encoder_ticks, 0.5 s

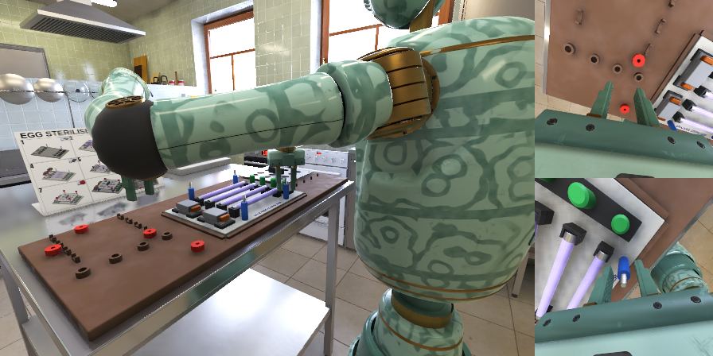R joints 105 20 -109 108 -113 87 -75, 413 -50 73, 0 0 -100, -69 -72 0, 35. L joints 81 55 -62 88 128 -131 -92, 519 366 150, 0 0 -100, 17 -98 0, 35. Torso joints 339. Base. Camera -42 634 323, 59 -76 -26, -79 -61 -3
3240,2274,812,3271,764,3034,1190,35,2968,2669,1343,3048,3504,553,998,35,339,0,0,2048

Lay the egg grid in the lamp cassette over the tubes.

3307,2299,848,3276,818,3091,1183,35,2954,2703,1366,3019,3498,552,934,35,339,0,0,2048
